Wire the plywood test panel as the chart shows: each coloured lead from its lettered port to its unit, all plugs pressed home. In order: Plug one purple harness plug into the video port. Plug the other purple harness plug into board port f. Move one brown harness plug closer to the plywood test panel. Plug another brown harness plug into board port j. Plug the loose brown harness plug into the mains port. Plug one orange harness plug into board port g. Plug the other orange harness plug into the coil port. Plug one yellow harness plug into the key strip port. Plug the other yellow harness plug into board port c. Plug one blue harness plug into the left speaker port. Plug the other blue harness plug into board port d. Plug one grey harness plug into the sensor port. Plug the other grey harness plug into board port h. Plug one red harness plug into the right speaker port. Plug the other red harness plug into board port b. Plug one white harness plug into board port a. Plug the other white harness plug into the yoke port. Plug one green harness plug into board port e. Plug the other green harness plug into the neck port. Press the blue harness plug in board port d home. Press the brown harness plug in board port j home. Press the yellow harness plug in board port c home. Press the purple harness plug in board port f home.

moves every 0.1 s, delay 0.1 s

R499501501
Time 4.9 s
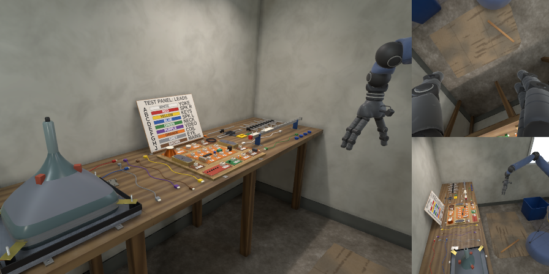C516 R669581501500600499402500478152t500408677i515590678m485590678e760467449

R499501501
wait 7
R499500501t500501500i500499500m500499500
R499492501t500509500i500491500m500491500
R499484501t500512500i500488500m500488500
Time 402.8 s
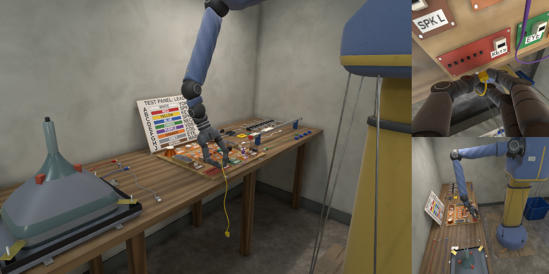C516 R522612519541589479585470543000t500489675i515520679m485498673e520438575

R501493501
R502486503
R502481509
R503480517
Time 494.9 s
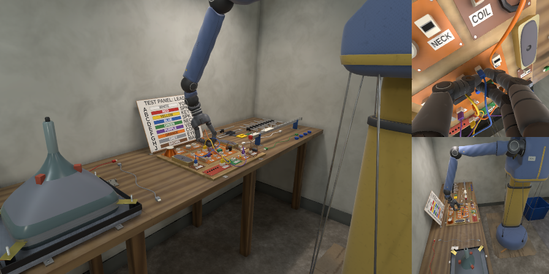C516 R511614595539591486590466527000t500492674i515516680m485500674e524433580

R502506499
hold
hold
R502504500499500500500
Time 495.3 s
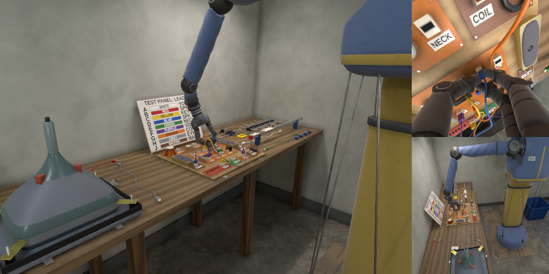C516 R511614594539591486590466527000t500492674i515516680m485500674e524434580

R502502500
R502501499
R502499499t500521489i500473488
Rt500513493i500480491m500497498
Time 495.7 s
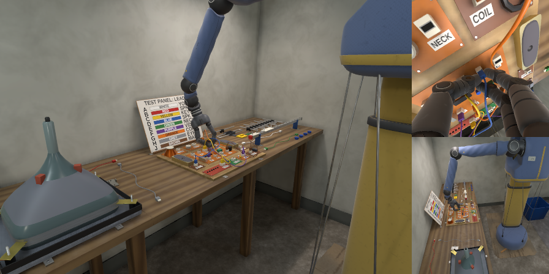C516 R511614595539591486590466527000t500492674i515516680m485500674e524433580

Rt500497499i500496496m500512502
Rt500486502i500506498m500519504
Rt500484502i500508498m500520504
Rt500484503i500508499m500514502
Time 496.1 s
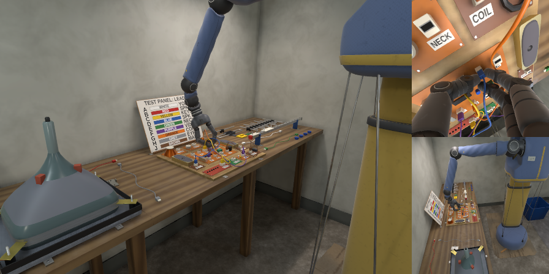C516 R511613595539591486590466527007t500486674i515518678m485513676e524433580

Rt500486503i500504500m500507501
Rt500489502
Rt500491502
hold
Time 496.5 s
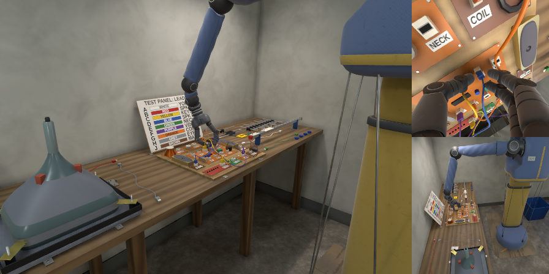C516 R512613595539591486590466527026t500475676i515524677m485523678e524433580

hold
hold
R498497497t500495502
R496492498
R493482499
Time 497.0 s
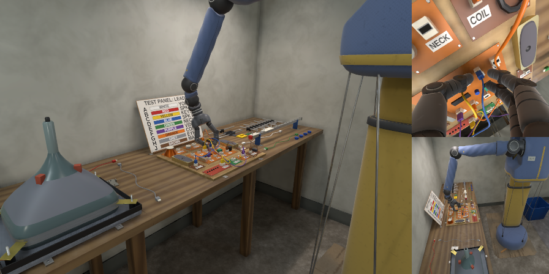C516 R511612595539591486590466527027t500473677i515524678m485523678e525432580

R492472500m500501500
R493461501
R495453502500500500500t500502499
R497449500500501500500t500505499
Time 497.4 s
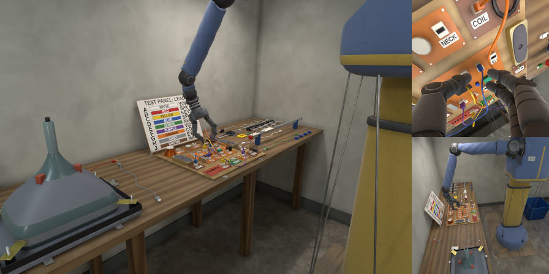C516 R508599595538591486590466527031t500469678i515524678m485523678e530420584

R498450495501503500500t500505499
R496458484503508499500t500503499e517475509
R493469473506513499500
R488482459508519500500
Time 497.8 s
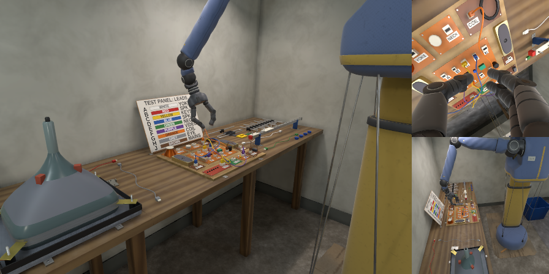C516 R506580591537592486592466518026t500474677i515524678m485524678e538407589

R484492450510523501500
R482498445510526501500
R482500443510527501500
R482500443510528501500
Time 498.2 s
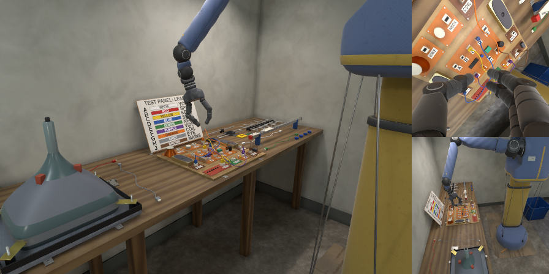C516 R498577571531594488593467482026t500475677i515524678m485524678e539407589

R482500443510528502500e492517497
R482500443509528502500e490518496
R483501443509528502500e486519493
R483503444508528503500e484519491
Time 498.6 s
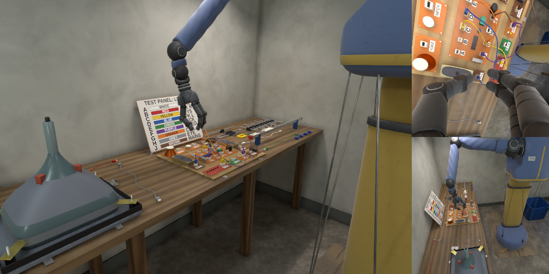C516 R490577548525596491578474443026t500475677i515524678m485524678e535414588

R483506443508528503500e481523488
R482507444507529503500e479524486
R483510444507529503500
R483512445506529503500
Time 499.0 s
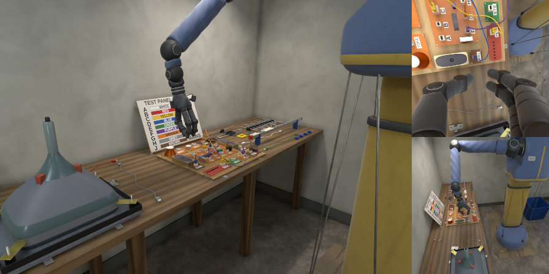C516 R482580524518598493548485414026t500475676i515524678m485524678e526423582

R484513445506528504500
R483513445505528504500
R483513445505529504500
R483513445504529504500
